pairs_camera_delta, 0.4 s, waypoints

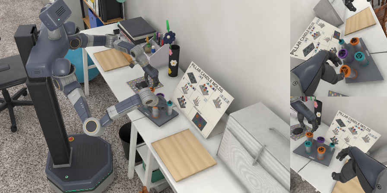R 59 69 1649, -14 60 78, 80 -39 45, 48, tips 15 15 124, 24 78 125, 7 79 126, -10 40 66, -22 40 59. L 39 -78 1906, 1 76 65, -84 -34 42, 28, tips 15 -25 124, 24 -68 126, 6 -68 125, -10 -40 66, -21 -39 59. Base. Camera 1323, -1 -76 -65

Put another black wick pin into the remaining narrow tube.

R: position x=+0 y=+0 z=+0 grip=-1 thumb thumb_x=+0 thumb_y=+0 thumb_z=+0 index index_x=+0 index_y=+0 index_z=+0 middle middle_x=+0 middle_y=+0 middle_z=+0 ring ring_x=+0 ring_y=+0 ring_z=+0 little little_x=+0 little_y=+0 little_z=+0 | L: position x=+0 y=-9 z=-8 rotation rx=+0.1 ry=+0.0 rz=+0.1 grip=-1 thumb thumb_x=-1 thumb_y=+0 thumb_z=+0 index index_x=+0 index_y=+0 index_z=+0 middle middle_x=+0 middle_y=+0 middle_z=+0 ring ring_x=+0 ring_y=+0 ring_z=+0 little little_x=+0 little_y=+0 little_z=+0 | base forward=+0 left=+0 turn_left=+0.0
